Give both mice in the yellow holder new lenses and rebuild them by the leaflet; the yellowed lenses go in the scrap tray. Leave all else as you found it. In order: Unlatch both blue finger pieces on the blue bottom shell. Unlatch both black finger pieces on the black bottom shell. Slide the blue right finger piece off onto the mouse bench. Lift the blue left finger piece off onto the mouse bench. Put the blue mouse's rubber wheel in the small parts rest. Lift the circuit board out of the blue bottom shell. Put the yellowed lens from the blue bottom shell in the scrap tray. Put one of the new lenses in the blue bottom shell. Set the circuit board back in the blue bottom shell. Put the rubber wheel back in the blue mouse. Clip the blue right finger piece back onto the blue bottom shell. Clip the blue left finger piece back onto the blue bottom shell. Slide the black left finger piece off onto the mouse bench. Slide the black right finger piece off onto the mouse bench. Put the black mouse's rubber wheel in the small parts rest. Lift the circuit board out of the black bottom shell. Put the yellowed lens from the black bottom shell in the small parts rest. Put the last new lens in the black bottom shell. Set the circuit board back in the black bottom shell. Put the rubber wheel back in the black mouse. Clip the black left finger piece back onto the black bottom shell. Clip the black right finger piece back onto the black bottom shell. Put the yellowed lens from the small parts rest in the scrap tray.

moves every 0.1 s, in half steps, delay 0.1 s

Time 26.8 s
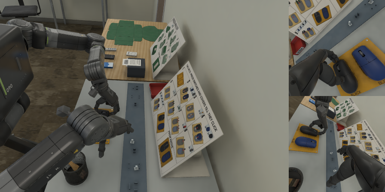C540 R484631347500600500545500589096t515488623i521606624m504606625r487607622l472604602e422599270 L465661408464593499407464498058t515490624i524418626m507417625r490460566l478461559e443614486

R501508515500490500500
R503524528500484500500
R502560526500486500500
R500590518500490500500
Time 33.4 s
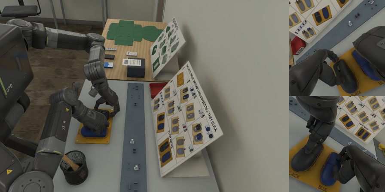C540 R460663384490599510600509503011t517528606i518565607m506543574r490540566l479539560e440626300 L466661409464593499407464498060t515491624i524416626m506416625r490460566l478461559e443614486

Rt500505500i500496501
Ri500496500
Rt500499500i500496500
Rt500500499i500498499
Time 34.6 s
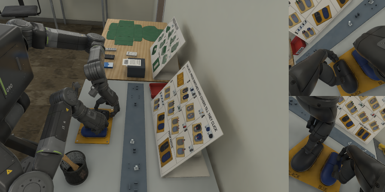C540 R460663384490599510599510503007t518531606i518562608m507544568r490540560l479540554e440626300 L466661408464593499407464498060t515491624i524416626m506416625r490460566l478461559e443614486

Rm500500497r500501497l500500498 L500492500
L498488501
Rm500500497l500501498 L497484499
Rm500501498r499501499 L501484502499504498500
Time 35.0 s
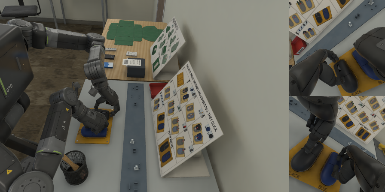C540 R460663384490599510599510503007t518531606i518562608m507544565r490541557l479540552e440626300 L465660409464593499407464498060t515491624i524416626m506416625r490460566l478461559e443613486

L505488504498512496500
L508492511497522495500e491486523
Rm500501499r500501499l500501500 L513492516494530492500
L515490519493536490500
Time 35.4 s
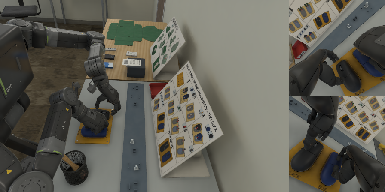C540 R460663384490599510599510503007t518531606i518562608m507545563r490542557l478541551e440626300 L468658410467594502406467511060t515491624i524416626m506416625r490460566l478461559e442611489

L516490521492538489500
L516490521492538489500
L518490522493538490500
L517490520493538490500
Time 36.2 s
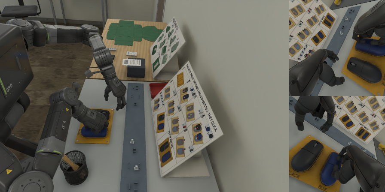C540 R460663384490599510599510503007t518531606i518562608m507545562r490542556l478542551e440626300 L475655418483598505420483557060t515491624i524416626m506416625r490460566l478461559e433609502

R500474500 L516488521492540489500
R504476495500494500500 L516490521492538489500
R517488489500486500500 L516490521492538489500
R533502481500476500500 L517490520493538490500
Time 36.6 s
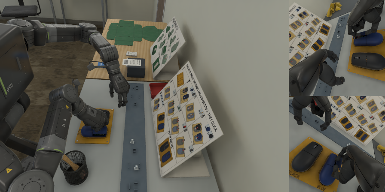C540 R461660383489599509599510507007t518531607i518562608m507545562r490542556l478542551e440623298 L479653423493600503440493580060t515491624i524416626m506416625r490460566l478461559e428608507

R545510474500466500500 L516490521493536490500e489492513
R551512469500460500500 L514492518495532491500
R553510468502458499500 L509494513496522493500
R548510470502464499500 L504496507498512496500
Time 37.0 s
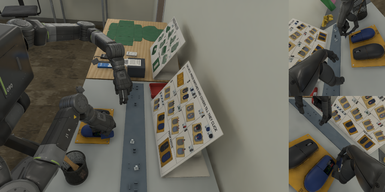C540 R471662378487599506594510532007t518531607i518562608m507545562r490542556l478542551e436619290 L483652427499600501458499591060t515491624i524416626m506416625r490460566l478461559e426607509

R538514478502472499500 L499498503499506498500
R522512486500482500500
hold
R501500497
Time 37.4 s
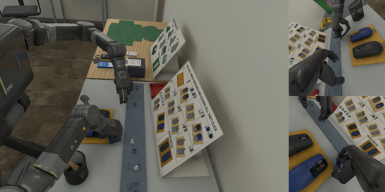C540 R477664375486599504589510545007t518531607i518562608m507545562r490542556l478542551e434618287 L483652427500600500461500592060t515491624i524416626m506416625r490460566l478461559e426607510

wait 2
L499498498
hold
R498506501502500499500
R498512501
R497516499
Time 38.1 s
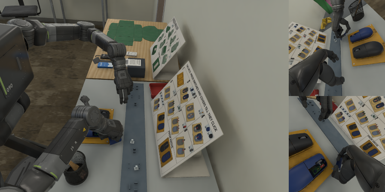C540 R477665375487599505589510545007t518531607i518562608m507545562r490542556l478542551e434618287 L483652427500600500460500592060t515491624i524416626m506416625r490460566l478461559e426607509

R497510499
R497506499
hold
hold
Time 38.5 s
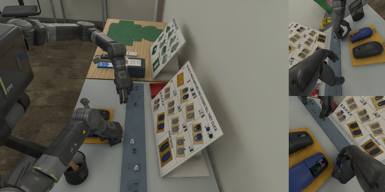C540 R477668375487599505589509545007t518531607i518562608m507545562r490542556l478542551e433619287 L483652427500600500460500592060t515491624i524416626m506416625r490460566l478461559e426607509

hold
Li500498500
Lt500505501i498493501m499510497
Lt500513500i495486500m498530481
Lt500518499i494483499m499536462
Lt501516498i494487497m501526459
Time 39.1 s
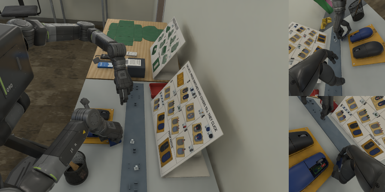C540 R477668375487599505589509545007t518531607i518562608m507545562r490542556l478542551e433619287 L483652427500600500460500592063t515497625i521408626m505430619r490460566l478461559e426607509

Lt500509498i496493498
Lt500503499m501503490
Lm500501494
hold
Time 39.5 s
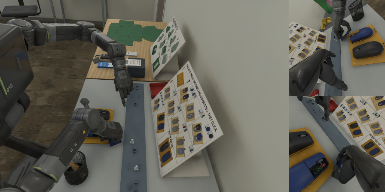C540 R477668375487599505589509545007t518531607i518562608m507545562r490542556l478542551e433619287 L483652427500600500460500592072t515512623i515394624m506457579r490460566l478461559e426607509

Rt500502499i500497499 L495498496500496500500t500489502i500505502m500500497
Rt501500500i500499500 L491500487500490500500t500485501i500511502
Rt500499500i500501500 L484502474499480503500t500485498i500511501
Rt500498500i500502500 L478504462500470504500t500489492i500512497
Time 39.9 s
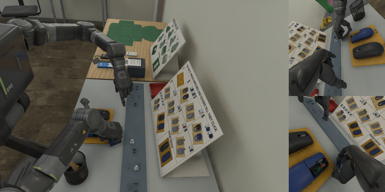C540 R477668375487599505589509545008t518531607i518562608m507545562r490542556l478542551e433619287 L482652426500600500458500591059t515503625i515400625m506457575r490460566l478461559e426607509

R500494500t500497500i500503500 L475504457500464504500t501489485i500511491
R500488500t499497500i499505500m500499505r500498503l500500502 L473506453499464503500t501490486i501512484
R500480500m500499506r500498506l501498505 L472506451497462504500t501490490i501511486
R497474499m500500506r500500505l501497504e505482497 L470506452498462505500t501489496i501510492
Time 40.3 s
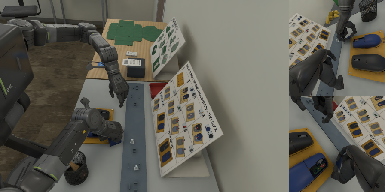C540 R477667375487599505589510545012t518528607i518565608m507545564r490542557l478542552e434619287 L478654418497600499439498579034t516487611i516418616m506457575r490460566l478461559e429609507

R499474494501496497500m500500506r500500503l501498504 L470504452498462505500i501510497
R501480488501488497500m500499505r500500502l500500503 L473504453498462505500t500496499i500506499
R505484479500478496500m500499504r500500502 L472506451500460504500t501494500i501505500
R509482470499470494500r500500502l500500502 L472506451500460504500t500501500i500502500e534520448
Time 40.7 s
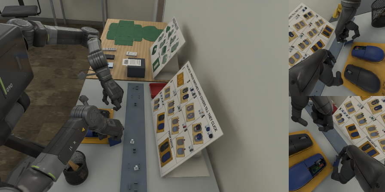C540 R477663374488599505587508548014t517527607i517567608m507544572r490541563l479539557e434616285 L473655409494600497421497561018t517476607i517430608m506457575r490460566l478461559e433613500

R510480463501466493500r500500502 L472506451499462503500t500496498i501509497m500500497r500500498l501499499e534520444
R511480460501464493500r500500502 L473506453497462504500t500500499i500502500m500500499r500499500l501500500e530522441
R511480460499464494500 L471504454498462505500t500498500m500500501r500500501l500500501
R511478460499464494500 L471504454498460505500t501494499i501506499m500499500r500500499l500500499
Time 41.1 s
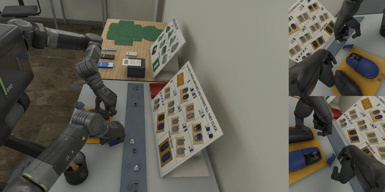C540 R479659367491600503575505566013t517527607i517567608m507543574r490541565l478539559e430612279 L468657399492600494408495538011t517473605i518436606m506457573r490460565l479461559e439617490

R511478460501464493500r500499501 L471506454500460504500t500499500i500499500m500500501r500500501l500500501
R511478460501462493500 L472506456500462504500t500500501r500500501
R510480463501464493500 L477508460499468503500t500502501i499496501m500500501r500500501l500500501
R509480466501464493500 L480512470499474503500
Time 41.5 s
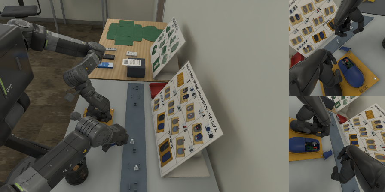C540 R482656359495600501556502583013t517527607i517567608m507543574r490540566l478539559e426608275 L462658389490599491401492511010t517471606i518435607m506457574r490460566l479461560e444623475

R507482471499470494500 L486512482501482502500
R506486477500476496500
R502492487499486498500 L497500499
R500494496499494498500
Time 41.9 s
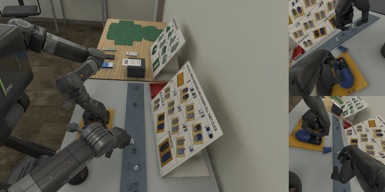C540 R484653352500600501538500592013t517527607i517567608m507543574r490540566l478539559e424607273 L460660385490599490400490498011t517471606i517434608m506456574r490460566l479461560e445626467

L498498501
hold
R498498501500500500500
hold
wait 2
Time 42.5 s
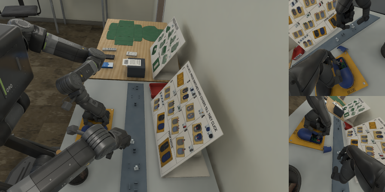C540 R484652352500600501536499593013t517527607i517567608m507543574r490540566l478539559e424607273 L460660385490599490400490498011t517471606i517434608m506456574r490460566l479461560e445626467

hold
hold
R497498504
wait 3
L498504501
L499512503497502499500
L499516503
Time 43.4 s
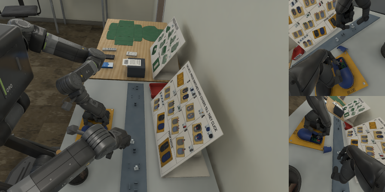C540 R484652352500600501535499593013t517527607i517567608m507543574r490540566l478539559e424607273 L460661384490599489400490499011t517471606i517434608m506456574r490460566l479461560e445627467

L499514503
L500508500
hold
hold
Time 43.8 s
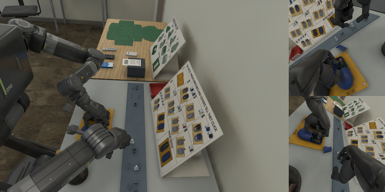C540 R484652352500600501535499593013t517527607i517567608m507543574r490540566l478539559e424607273 L460663385491599489400491499011t517471606i518435607m506456574r490460566l479461560e444628468

hold
Lt500495501i500504501
L498500501
Li500504501
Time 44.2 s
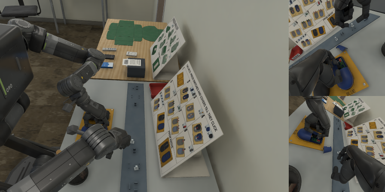C540 R484652352500600501536499593013t517527607i517567608m507543574r490540566l478539559e424607273 L460663385491599489400491499008t517470606i518437607m506456574r490460566l479461560e444628468

Lt500501500i500501500
Lt501500499i501503498m500500499r500500499l500500499
Lt501497498i501505497m500500497r500500497l501500497
Lt501496498m500500497
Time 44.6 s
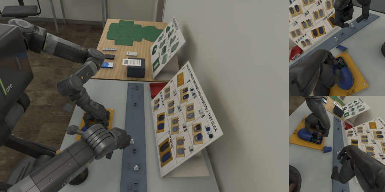C540 R484652352500600501535499593013t517527607i517567608m507543574r490540566l478539559e424607273 L460663384491599489400491499007t517469606i518438608m506456573r490460565l479461559e444628468

Lt501495498i501506498m500500497r500500497l501499497
Lm500500497r500500497l501500497
Lt500495498m500500497r500500497l500500498
Lm500500497r500500497l500500498
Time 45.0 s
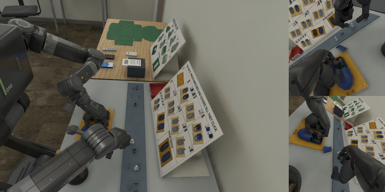C540 R484652352500600501535499593013t517527607i517567608m507543574r490540566l478539559e424607273 L460663384491599489400491499007t518469606i518438608m506456569r490460562l479461555e444628468

L498498501
L498494501m500500497r500499497l500499498
L497488504
L497478504m500500497l500499498
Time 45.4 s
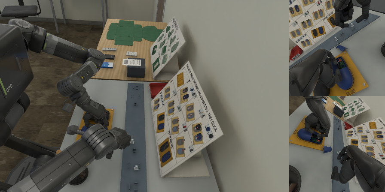C540 R484652352500600501536499593013t517527607i517567608m507543574r490540566l478539559e424607273 L460662384490599489400490499007t518469606i518438608m506456566r490459558l479460553e444627468

L500472504500502500500i501506497m500499498r499499498
L511482508500510500500
L524496515500518500500
L539508523500528500500m500499499r500498499l500499499
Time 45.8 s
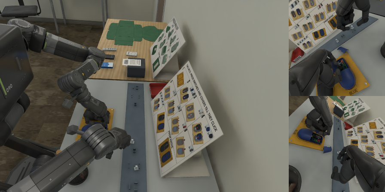C540 R484652352500600501535499593013t517527607i517567608m507543574r490540566l478539559e424607273 L462659386490599490401490505007t518469606i518438608m506455564r490458556l478459551e445625470

L548510527500536500500
L552512529500540500500
L550512530498540501500
L541512526497532499500e490482541
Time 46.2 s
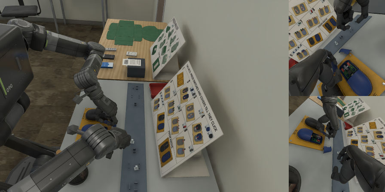C540 R484652352500600501536499593013t517527607i517567608m507543574r490540566l478539559e424607273 L471662390487599493404490527008t518469606i518438608m506455563r490457556l478458551e443623478

L531512520497524499500
L515508512
L505502504
L498498501499500498500
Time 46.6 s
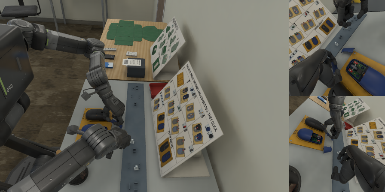C540 R484652352500600501535499593013t517527607i517567608m507543574r490540566l478539559e424607273 L476664394486599494409490541008t518469606i518438608m506455563r490457556l478458550e442620484

hold
hold
L498506501502500499500
L498514501
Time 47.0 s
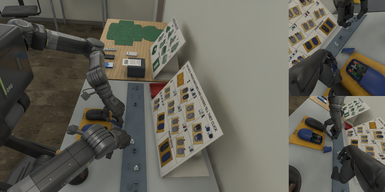C540 R484652352500600501536499593013t517527607i517567608m507543574r490540566l478539559e424607273 L477664394487599494409491541008t518469606i518438608m506455563r490457556l478458550e441620484

L498516501
L498512501
L498506501
hold
